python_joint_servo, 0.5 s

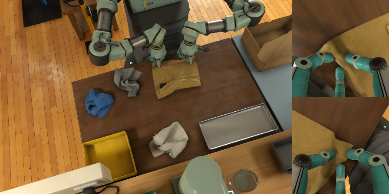R joints 92 24 -104 133 110 -95 -33, 326 -74 815, 0 0 -100, -99 16 0, 26, tips 0 -20 146, 18 11 146, -18 11 147. L joints 86 28 -97 128 114 -103 -52, 357 87 814, 0 0 -100, 100 -8 0, 26, tips 0 20 146, 19 -12 146, -18 -11 146. Torso joints 281. Base. Camera 1037 -252 1953, -42 5 -91, 27 96 -7
right.servo_j([1.600, 0.427, -1.816, 2.322, 1.924, -1.652, -0.583])
right.gripper.move(0.026)
right.move_thumb(0.000, -0.020, 0.146)
right.move_index(0.018, 0.011, 0.146)
right.move_middle(-0.018, 0.011, 0.147)
left.servo_j([1.498, 0.497, -1.686, 2.241, 1.985, -1.803, -0.903])
left.gripper.move(0.026)
left.move_thumb(0.000, 0.020, 0.146)
left.move_index(0.019, -0.012, 0.146)
left.move_middle(-0.018, -0.011, 0.146)
torso.move(0.281)
base.move(0.000, 0.000, 0.000)

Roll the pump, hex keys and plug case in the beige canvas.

right.servo_j([1.591, 0.439, -1.814, 2.294, 1.926, -1.652, -0.622])
right.gripper.move(0.010)
right.move_thumb(0.000, -0.012, 0.146)
right.move_index(0.011, 0.007, 0.147)
right.move_middle(-0.012, 0.007, 0.147)
left.servo_j([1.489, 0.497, -1.682, 2.207, 1.985, -1.804, -0.937])
left.gripper.move(0.010)
left.move_thumb(0.000, 0.011, 0.147)
left.move_index(0.012, -0.007, 0.147)
left.move_middle(-0.011, -0.006, 0.147)
